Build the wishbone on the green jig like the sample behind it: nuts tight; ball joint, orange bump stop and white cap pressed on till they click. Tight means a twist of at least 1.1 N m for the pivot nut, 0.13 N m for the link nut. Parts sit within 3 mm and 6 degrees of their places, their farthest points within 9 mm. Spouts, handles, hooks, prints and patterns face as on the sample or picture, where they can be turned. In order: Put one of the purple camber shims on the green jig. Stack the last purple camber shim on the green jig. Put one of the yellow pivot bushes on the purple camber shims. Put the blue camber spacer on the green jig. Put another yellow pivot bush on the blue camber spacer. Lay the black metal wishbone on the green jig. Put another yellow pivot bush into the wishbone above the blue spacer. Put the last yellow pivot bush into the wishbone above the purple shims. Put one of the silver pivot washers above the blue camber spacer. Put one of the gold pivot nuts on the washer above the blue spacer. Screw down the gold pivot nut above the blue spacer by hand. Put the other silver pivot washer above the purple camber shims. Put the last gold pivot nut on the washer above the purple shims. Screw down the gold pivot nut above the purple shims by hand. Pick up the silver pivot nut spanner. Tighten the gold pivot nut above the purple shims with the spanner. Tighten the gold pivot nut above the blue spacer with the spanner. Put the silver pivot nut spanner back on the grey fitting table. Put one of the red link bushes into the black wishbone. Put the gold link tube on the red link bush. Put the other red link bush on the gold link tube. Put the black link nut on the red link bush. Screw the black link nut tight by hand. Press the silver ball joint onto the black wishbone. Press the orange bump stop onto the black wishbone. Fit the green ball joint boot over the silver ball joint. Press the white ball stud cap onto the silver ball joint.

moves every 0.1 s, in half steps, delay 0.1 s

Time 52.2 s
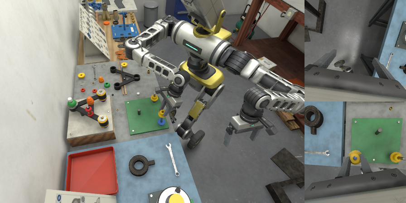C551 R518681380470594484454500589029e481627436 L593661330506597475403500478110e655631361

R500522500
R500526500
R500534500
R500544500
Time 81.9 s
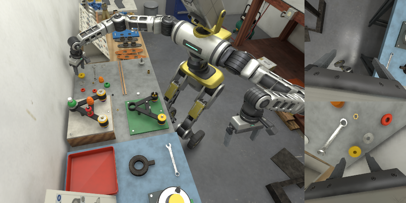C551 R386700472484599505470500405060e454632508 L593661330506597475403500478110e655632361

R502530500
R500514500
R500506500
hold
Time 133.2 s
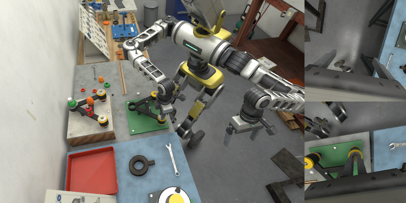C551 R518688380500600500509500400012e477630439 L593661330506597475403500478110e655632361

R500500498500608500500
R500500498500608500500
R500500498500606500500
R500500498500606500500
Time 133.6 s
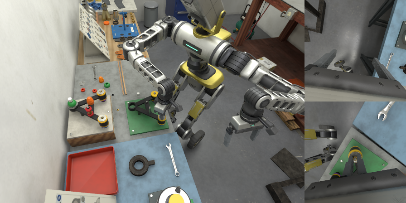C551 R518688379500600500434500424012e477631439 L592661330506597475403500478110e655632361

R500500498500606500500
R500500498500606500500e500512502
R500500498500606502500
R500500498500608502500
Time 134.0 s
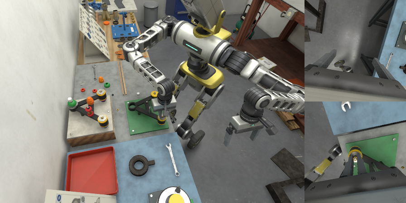C551 R518688379500600501400500495012e478633439 L592660330506597475402500478110e655631361

R500500498500608500500
R498500498498606500500
R498500498498606502500
R498500498500606502500
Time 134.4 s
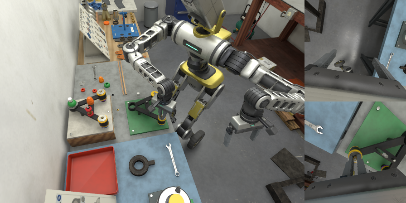C551 R518688379500600500427500569012e478634439 L593661330506597475403500478110e656631361

R500500498500606500500
R500500500500606500500
R500500500500606500500
R500500500500608500500
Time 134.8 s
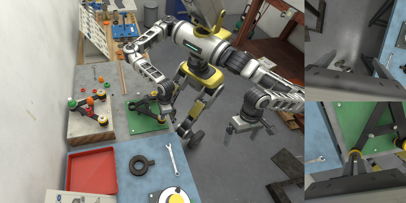C551 R518688380500600500499500600012e478636439 L593661330506597475403500478110e656631361

R500500500500608500500
R500500500500600500510
R500500500500562500507
R500500500
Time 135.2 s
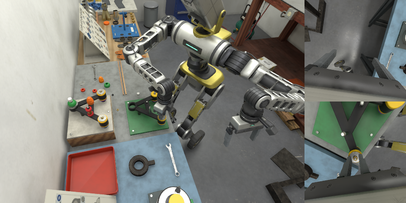C551 R518688380500600500561500579022e478637440 L592661330506597475403500478110e656631361

hold
R500500500500492500500
R500500500500456500500
R500500500500416500500
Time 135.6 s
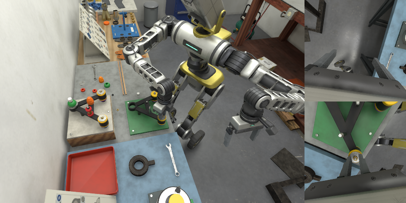C551 R518688380500600500551500586019e478637440 L592661330506597475403500478110e656631361

R500500500500396500500
R500500500500392500500
R500500498500394500500
R500500498500394500500
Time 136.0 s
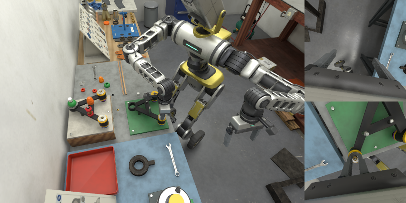C551 R518688379500600500474500597019e478635439 L592661330506597475403500478110e656631361

R500500500500394500500
R500500500500394500500
R500500500500392500500
R502500500500392500500
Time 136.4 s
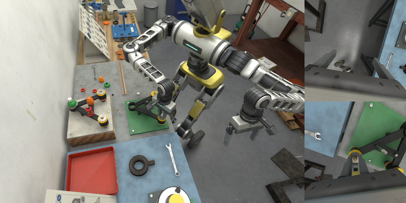C551 R518688379500600501412500548019e478633439 L592661330506597475403500478110e656631361

R502500500500394500500
R500500500500394498500
R500500500500394498500
R500500500500394500500
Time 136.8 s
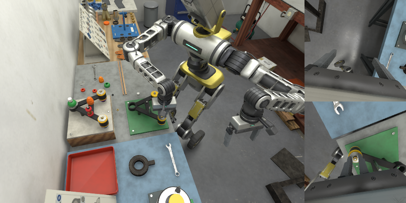C551 R518688379500600500404500470019e478632439 L592661330506597475403500478110e656631361

R500500502500394500500
R500500500500394500500
R500498500500392500500
R500498500500392498500
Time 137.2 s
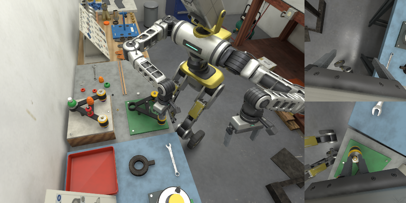C551 R518688379500600500455500410019e478631439 L592661330506597475403500478110e656631361

R500500500500394498500
R500502500500394500500
R500500502500394500500
R500500502500394500500
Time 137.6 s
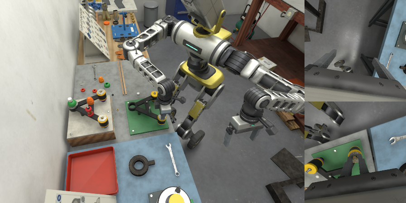C551 R518688380500600500534500406019e477630439 L593661330506597475403500478110e656631361

R498500500500394500500
R500500500500394500500
R500500500500394500500
R500500500500400500500
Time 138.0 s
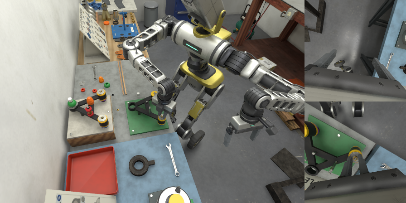C551 R518688380500600500591500459019e477629439 L593661330506597475403500478110e656631361

R500500498500438500500
R500500498500478500500
R500500500
R500500500500500500481
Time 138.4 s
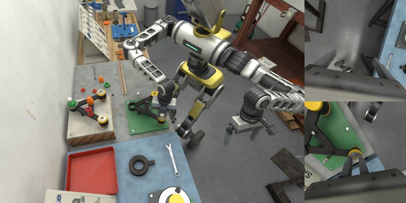C551 R518688380500600500599500486019e477629439 L593661330506597475403500478110e656631361

hold
hold
hold
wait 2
R500500500500546500500
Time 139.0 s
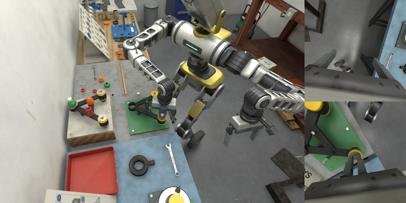C551 R518688380500600500599500486013e477629439 L593661330506597475403500478110e656631361

R500500500500590500500
R500500500500604500500
R500500500500606500500
R500500500500606500500
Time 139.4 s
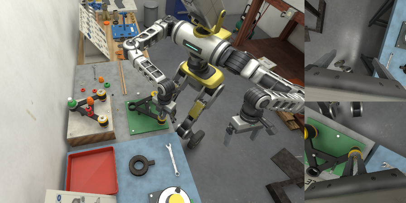C551 R518688380500600500564500423013e477629439 L592661330506597475403500478110e655631361

R500500500500606500500
R500500500500606500500
R500500500500608500500e500508500
R500500500500608500500
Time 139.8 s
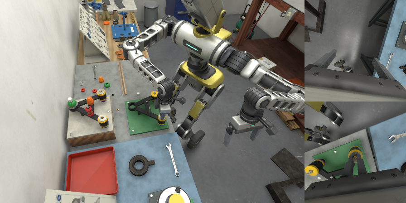C551 R518688380500600500489500401013e477630439 L593661330506597475403500478110e655631361

R500500498500606500500
R500500498500606500500
R500500498500606500500
R500500498500606500500
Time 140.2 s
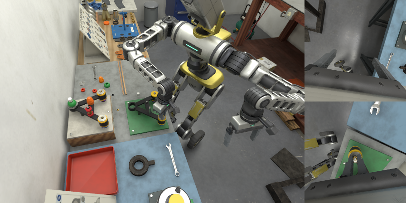C551 R518688380500600500421500439013e477631439 L593661330506597475403500478110e655632361

R500500498500606500500
R500500498500608500500e502510500
R500500498500608500500
R500500498500606500500
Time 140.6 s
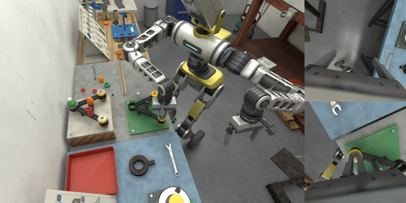C551 R518688380500600500401500515013e478633439 L592660330506597475402500478110e655631361

R500500498500606500500
R498500498500608500500
R498500498500608500500
R498500498500606502500
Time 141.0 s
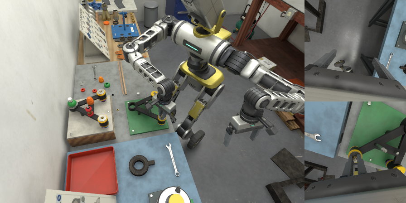C551 R518688380500600500443500582013e478634439 L593661330506597475403500478110e656631361

R498500498500606502500
R498500498500606500500
R498500498500606500500
R498500500500608500500
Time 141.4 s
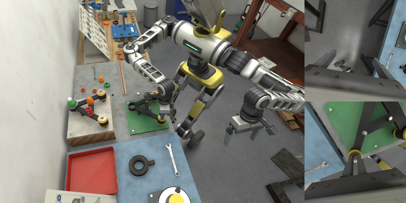C551 R518688380500600500519500598013e478636439 L593661330506597475403500478110e656631361

R498500500500600500510
R498500500500562500507
R500500500500514500500
R500500500500458500500
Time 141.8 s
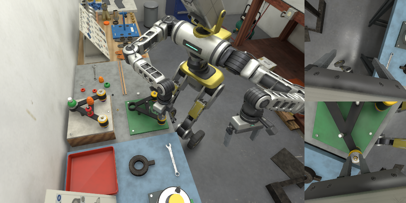C551 R518688380500600500560500580020e478637440 L592661330506597475403500478110e655631361

R500500500500416500500
R500500500500398500500
R500500500500394500500
R500500498500392500500
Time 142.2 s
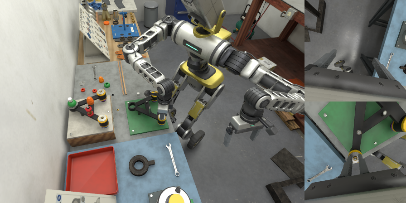C551 R518688380500600500494500600020e477635440 L592661330506597475403500478110e655631361

R500500498500392500500
R502500500500394500500
R502500500500394500500
R500500500500394500500
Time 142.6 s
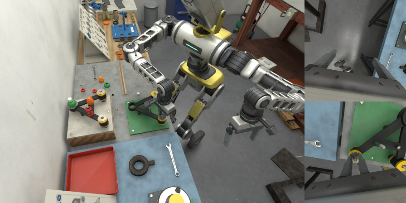C551 R518688379500600500424500565020e478633439 L593661330506597475403500478110e656631361

R500500500498394500500
R500500500498392500500
R500500500500392500500
R500500500500394500500
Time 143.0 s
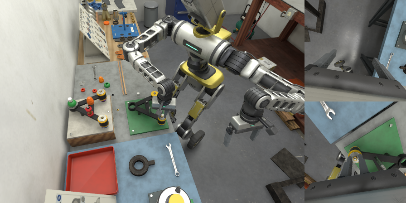C551 R518688379500600500401500490020e478632439 L592661330506597475403500478110e656631361

R502500500500394500500
R500500502500394500500
R500500500500394500500
R500498500500394500500
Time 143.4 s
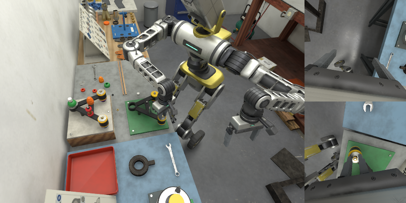C551 R518688379500600500438500421020e477631439 L592661330506597475403500478110e656631361

R500498500500394500500
R500500502500392500500
R500502502500392500500
R500500500500394500500
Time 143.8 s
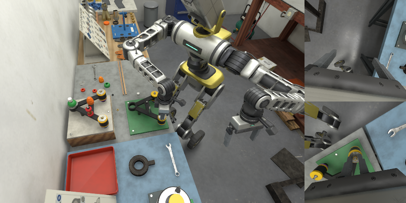C551 R518688380500600500514500401020e477630439 L592661330506597475403500478110e656631361

R500500500500394500500
R500500500500394500500
R498500500500394500500
R498500500500394500500
